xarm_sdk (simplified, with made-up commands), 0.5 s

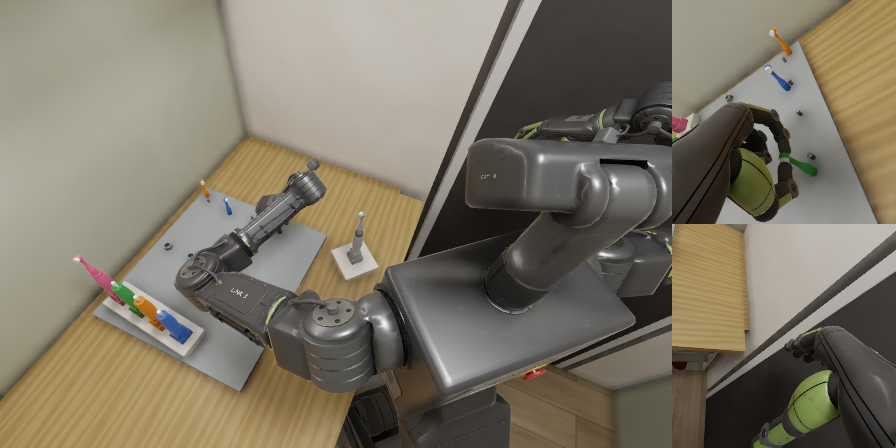R 286 -319 350, 0 0 -100, 96 29 0, 96, tips 15 -12 123, 21 106 124, 4 106 125, -13 107 122, -28 104 102. L 490 238 74, 1 0 -100, -54 -84 -1, 0, tips 17 -34 106, 24 -56 108, 7 -44 71, -10 -40 63, -21 -39 57. Base. Camera -83 285 848, 54 -22 -81, -31 -95 5
right.set_servo_cartesian([285.7, -318.9, 349.7, 179.8, 0.2, 106.9])
right.set_gripper_position(850)
right.move_thumb(15.0, -12.0, 123.1)
right.move_index(21.1, 105.7, 124.2)
right.move_middle(4.0, 106.3, 125.3)
right.move_ring(-12.5, 106.7, 121.6)
right.move_little(-28.1, 104.4, 102.2)
left.set_servo_cartesian([489.8, 237.9, 74.5, -179.7, -0.4, -32.8])
left.set_gripper_position(4)
left.move_thumb(17.4, -34.4, 105.6)
left.move_index(23.7, -56.0, 108.0)
left.move_middle(6.7, -43.7, 70.6)
left.move_ring(-9.7, -40.4, 62.5)
left.move_little(-20.8, -39.3, 56.8)
base.move(0.0, 0.0, 0.0)

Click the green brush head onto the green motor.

right.set_servo_cartesian([285.7, -319.0, 349.6, 179.8, 0.2, 106.9])
left.set_servo_cartesian([488.9, 239.2, 73.9, -179.7, -0.4, -32.8])
left.move_thumb(19.2, -47.2, 99.7)
left.move_index(21.1, -43.3, 99.9)
left.move_middle(6.7, -43.7, 65.0)
left.move_ring(-9.7, -40.8, 57.3)
left.move_little(-20.6, -40.5, 52.7)
